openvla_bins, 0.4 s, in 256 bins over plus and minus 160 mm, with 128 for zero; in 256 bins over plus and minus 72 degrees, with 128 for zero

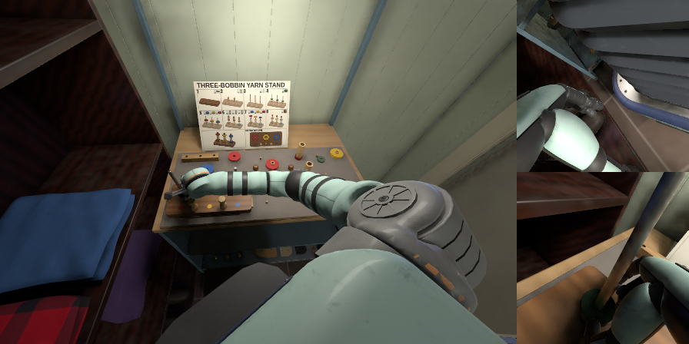R -280 81 665, -38 68 63, -35 -73 58, 21, tips 13 16 91, 14 61 92, 5 38 54. L -245 768 612, 1 82 57, 14 56 -82, 81, tips 13 10 103, 18 -89 104, 3 -90 105. Base. Head -36 48. Camera 1434, 4 -63 -77

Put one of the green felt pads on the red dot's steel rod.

128 128 129 128 128 128 18 128 128 128 128 128 128 128 128 128 128 128 128 128 128 128 255 128 128 128 128 128 128 128 128 128 128 128 128 128 128
